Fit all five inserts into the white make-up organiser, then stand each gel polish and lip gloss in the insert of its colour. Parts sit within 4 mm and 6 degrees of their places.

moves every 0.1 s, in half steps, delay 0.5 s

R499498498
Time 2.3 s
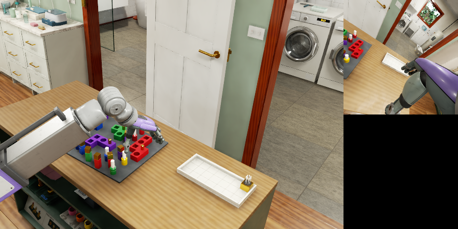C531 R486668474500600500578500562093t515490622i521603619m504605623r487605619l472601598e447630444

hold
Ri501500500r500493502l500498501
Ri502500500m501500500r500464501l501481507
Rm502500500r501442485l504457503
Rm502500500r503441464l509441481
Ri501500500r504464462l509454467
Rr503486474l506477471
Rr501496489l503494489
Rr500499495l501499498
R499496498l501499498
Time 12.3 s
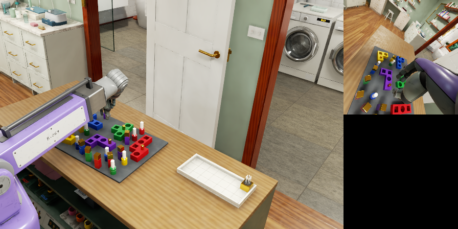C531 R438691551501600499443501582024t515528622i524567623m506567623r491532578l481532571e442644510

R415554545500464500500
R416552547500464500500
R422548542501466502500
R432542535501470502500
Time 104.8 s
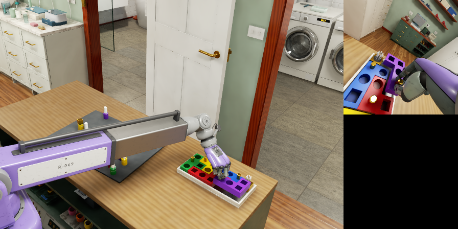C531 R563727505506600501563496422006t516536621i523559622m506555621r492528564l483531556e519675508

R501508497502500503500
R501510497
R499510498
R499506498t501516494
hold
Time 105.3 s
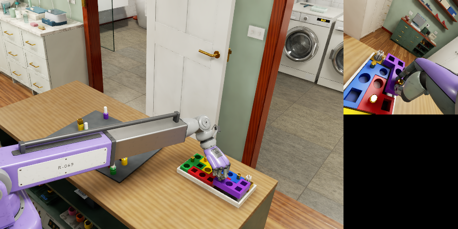C531 R563728505506600501563497422006t516536621i523559622m506555621r492528564l483531556e519675508

hold
hold
R498502504
R497506509502502499500
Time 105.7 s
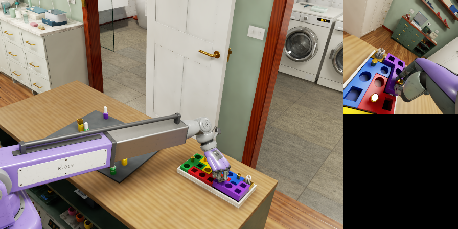C531 R563731505505600502563498422006t516536621i523559622m506555621r492528564l483531556e520677508

R497514507
R500520500
R499518496
R499512496
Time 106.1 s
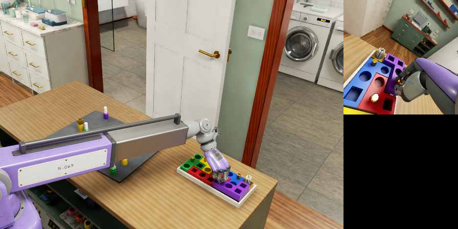C531 R563731505505600502563498422006t515536621i523559622m506555621r492528564l483531556e520678508

hold
hold
hold
Rt500509497i499494499m500496498r500500499
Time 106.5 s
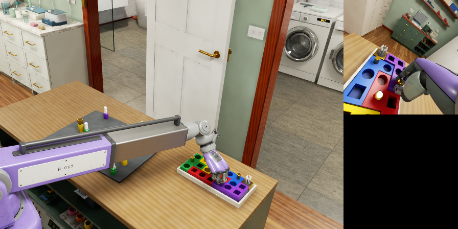C531 R563735506505600502562498422006t515536621i523559622m506555621r492528564l483531556e520681509

Rt500501500i500501500m500501500r500500501
Rt500499500r499500500
Ri500502500r500500499
Rt500499500i500503501m500501500r500500499
Rt500499500i500504501
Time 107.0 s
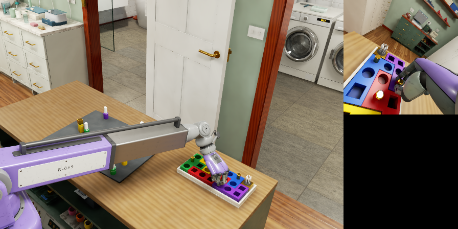C531 R563736506505600502562499422006t515536621i523559622m506555621r492528564l483531556e520682509

Rt500498500i500501500m500502500
Ri500498499
Ri500497499
Rt500499500i500499500m500504500r500500503l499501504
Rt500499500
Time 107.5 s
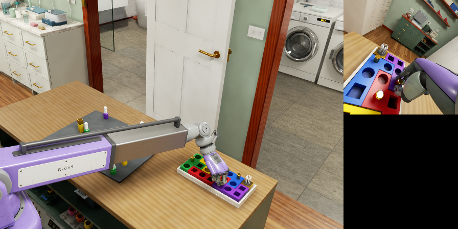C531 R563735506505600502562498422011t515534621i523563623m506557622r492528565l483531557e520682509

R499496498r500500503l500500502
Rt500499500i500501500m500502501r499501505l501499506
R499494498r499502507l500500508
Ri500502500r500501503l500500506
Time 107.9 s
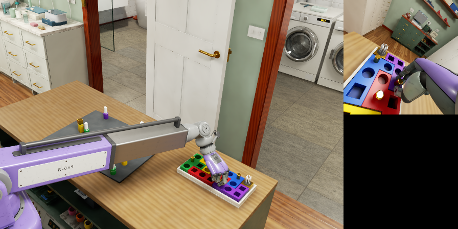C531 R563736506505600502562498422013t515532621i523562622m506559622r492528565l483531557e520682509

Rm501501500r500501503
R501490497t500499501r500501503l500501502
R501480497l500501502
R498464497r500501502l500501502
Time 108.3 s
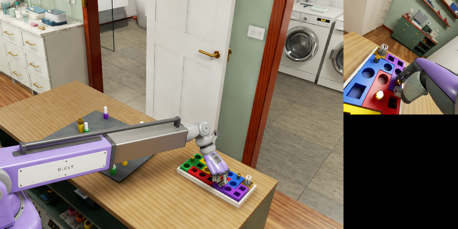C531 R563735506505600502562498422017t515531621i523563623m506563622r492529571l483531563e520681509

R496450498l500500503
R481450501500498500500
R457462504500496500500
R430478510500492500500
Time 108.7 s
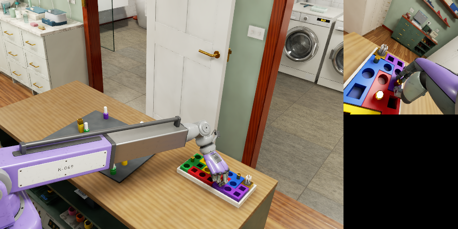C531 R563734506505600502562498422019t515530622i523564623m506564623r492530576l482532567e520680509

R408488513499490503500
R395494515499488503500
R390496515498488501500
R390494515498488501500
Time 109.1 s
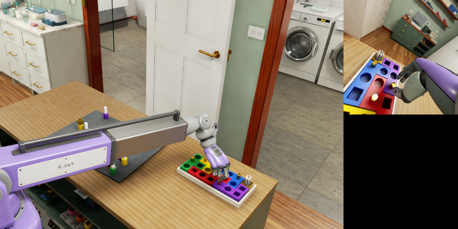C531 R560725506505600502563498422019t515530622i523564623m507564623r492531578l482532570e516672509

R390494515499488503500
R390496515499488503500
R392496514499488503500
R393496516499488503500
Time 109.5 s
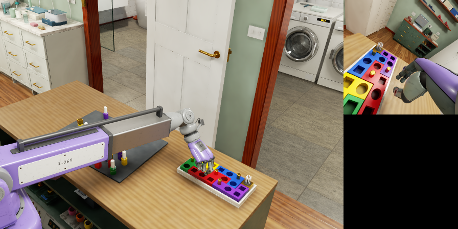C531 R541723509504600502569498427019t515530622i523564623m507564623r492531578l482532570e495670509

R391494517499486503500
R390494515499486503500
R392496514499488503500
R392496514498488504500
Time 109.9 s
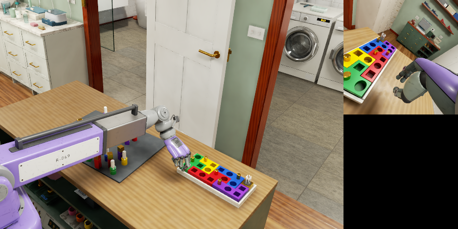C531 R518722513504600501575498434019t515530622i523564623m507564623r492531578l482532570e473669509

R393496516498488504500
R391496517501488504500
R391496517501488504500
R397496515499488503500
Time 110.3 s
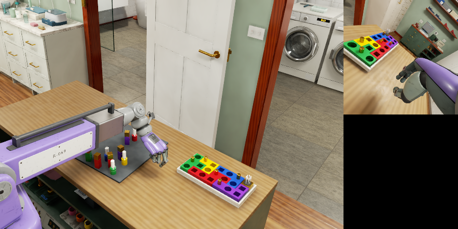C531 R495721516503600501581498441019t515530622i523564623m507564623r492531578l482532570e452668508

R408496513499490503500
R427496510499492503500
R451496506499494503500
R473498503
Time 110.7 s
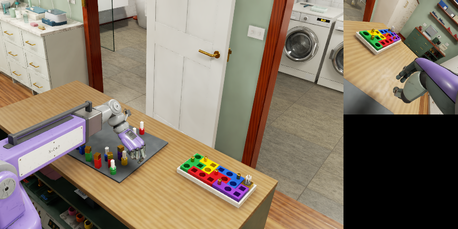C531 R472721520501600501586499449019t515530622i523564623m507564623r492531578l482532570e432667508

hold
R497500499
hold
hold
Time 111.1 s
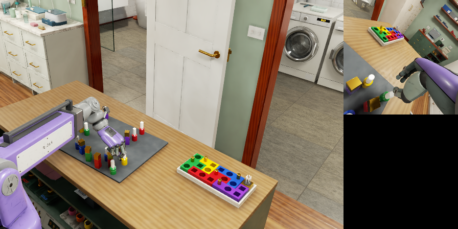C531 R454720523501600500589499455019t515530622i523564623m507564623r492531578l482532570e419667508

hold
hold
R503498498
hold
R502500499
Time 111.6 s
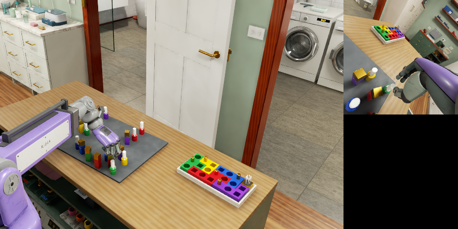C531 R452720523500600500590500455019t515530622i523564623m507564623r492531578l482532570e418667508

hold
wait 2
R502512499t500498499i500503500m500503500
R502528499
R501542497502498499500t500498500i500502500
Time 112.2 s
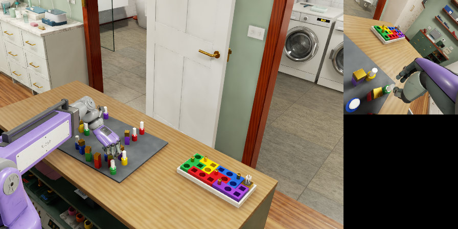C531 R452720523500600500590500455019t515530622i523564623m507564623r492531578l482532570e418667509

R499548498
R499542498
R502528499
R502512499
hold
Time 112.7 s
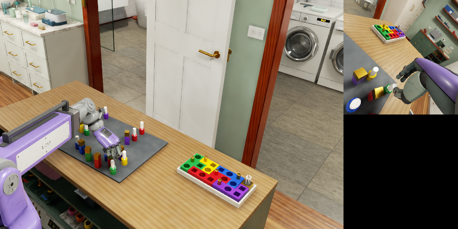C531 R452724524500600500590500455023t515529621i523567623m507567623r492531578l482532570e418671508

hold
R501498497
hold
Rt500504500i500498500m500497500
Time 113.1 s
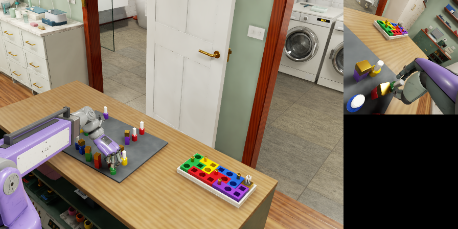C531 R452732524500600500590500456024t515528622i523567623m507567623r492531578l482532570e418677509

Rt500506500i500496500m500495500
hold
Rt500505500i500496500m500495500
Rt500504500i500496499m500495500
Rt500504500i500496499m500495500
Rt500499500m500501500
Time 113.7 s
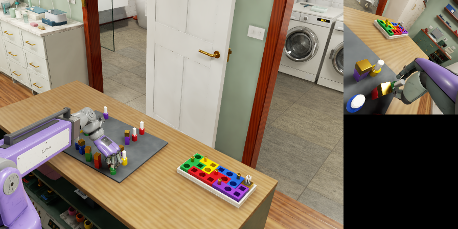C531 R452732524500600500590500456021t515530622i523566623m507566623r492531578l482532570e418677509

hold
Ri500500501
hold
hold
